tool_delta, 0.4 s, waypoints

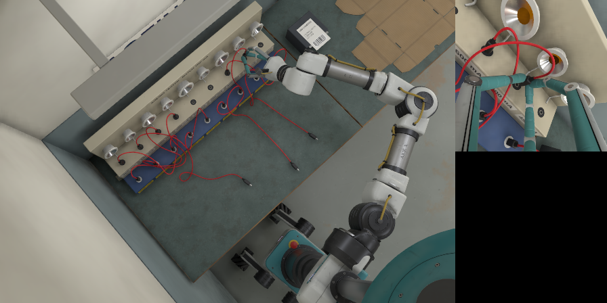R 62 1384 620, -58 56 59, 52 -30 80, 7, tips 0 -16 197, -3 3 197, -8 1 201. Base. Camera 1525, 0 98 18, 100 0 0

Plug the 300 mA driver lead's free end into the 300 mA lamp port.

R495497502497499495545t500528490i467475476m545478472 B500500500
